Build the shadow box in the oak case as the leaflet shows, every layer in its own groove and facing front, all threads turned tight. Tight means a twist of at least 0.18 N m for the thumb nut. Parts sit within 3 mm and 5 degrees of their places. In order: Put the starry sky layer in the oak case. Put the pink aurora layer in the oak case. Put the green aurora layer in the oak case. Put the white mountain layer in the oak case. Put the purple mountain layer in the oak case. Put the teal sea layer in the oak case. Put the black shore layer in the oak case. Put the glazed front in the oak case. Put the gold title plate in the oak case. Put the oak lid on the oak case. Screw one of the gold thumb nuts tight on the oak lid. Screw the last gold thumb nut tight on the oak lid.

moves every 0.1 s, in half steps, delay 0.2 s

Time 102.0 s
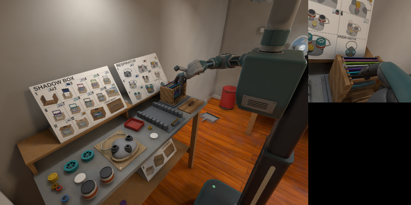C530 R538605483476596511487485598096t515488623i524606624m507606626r490540566l479539559e619569506

R483498405498526507500e373386459
R484502401496530509500
R484502399494536510500e380422422
R485506403494538510500e390438411
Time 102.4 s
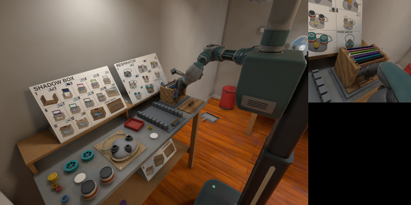C530 R535606465472595515508487599096t515488623i524606624m507606626r490540566l479539559e593552501

R486512409494538510500e410464417
R488530416494538510500e423492420
R490552434494538510500e437506425
R492574459497538511500e457532449
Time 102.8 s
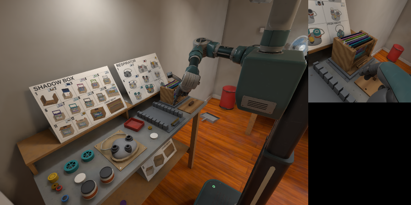C530 R531608447469593520534491594096t515488623i524606624m507606626r490540566l479539559e571541484

R497590480497536511500
R501592494496530509500e497592495
R501580498496522507500e503586497
R502566500497514505500e508572498
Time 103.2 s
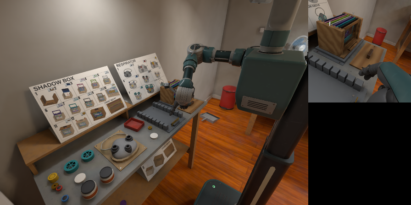C530 R530623440468591527558497581096t515488623i524606624m507606626r490540566l479539559e561547472

R501548498499508502500e508552498
R501530498
R501514498
hold
